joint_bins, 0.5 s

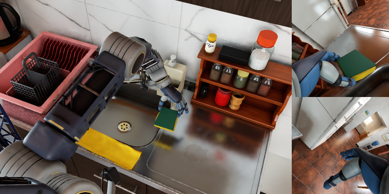R joints -29 -4 18 132 -47 35 83, 498 91 1284, 0 0 -100, 100 0 0, 81, tips 13 -10 103, 18 89 104, 3 90 105, -11 90 102. L joints 82 72 -10 68 55 64 -118, 332 671 950, 1 -21 -98, -100 0 0, 63, tips 16 0 104, 18 -77 105, 4 -75 106, -12 -101 98. Torso joints 736. Camera 539 2 1835, -28 59 -76, 91 42 0

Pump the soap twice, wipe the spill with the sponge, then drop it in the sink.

128 128 128 128 128 128 128 255 128 128 128 128 128 128 128 128 128 128 128 128 132 123 129 140 135 117 126 154 128 128 128 128 128 128 128 128 128 128 128 128 128
